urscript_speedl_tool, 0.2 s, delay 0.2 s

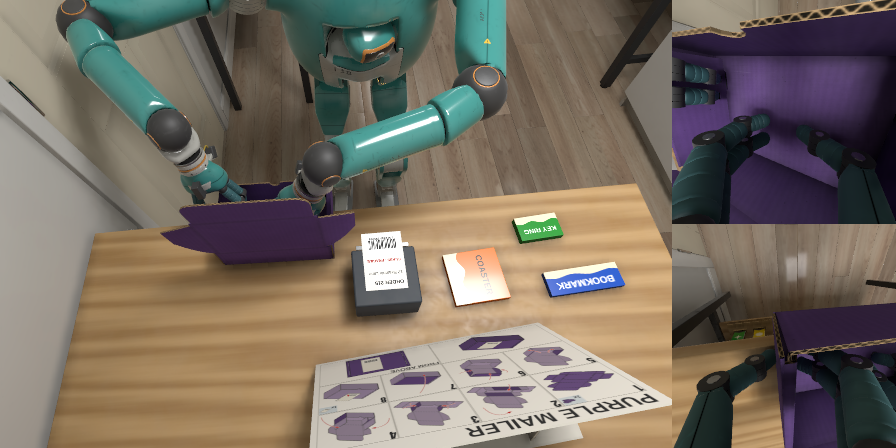R -292 761 414, 16 97 -19, 99 -15 6, 17, tips 0 -15 143, 12 20 146, -12 19 145. L -163 761 380, -43 90 -2, 90 43 3, 28, tips 0 22 145, 12 -23 146, -12 -23 147. Base. Camera 789, -7 89 45, 100 8 0

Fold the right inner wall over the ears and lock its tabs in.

speedl(in_tool([0.001, -0.013, -0.003, -0.09, 0.03, 0.00]), a=5) # right
rq_move(254) # right
set_thumb([0.000, 0.011, 0.001]) # right
set_index([0.000, -0.006, 0.000]) # right
set_middle([0.000, -0.012, -0.003]) # right
speedl(in_tool([0.000, 0.000, 0.000, 0.00, 0.00, 0.00]), a=5) # left
rq_move(160) # left
set_thumb([0.000, 0.000, 0.000]) # left
set_index([0.000, 0.000, 0.000]) # left
set_middle([0.000, 0.000, 0.000]) # left
set_base([0.000, 0.000, 0.00])
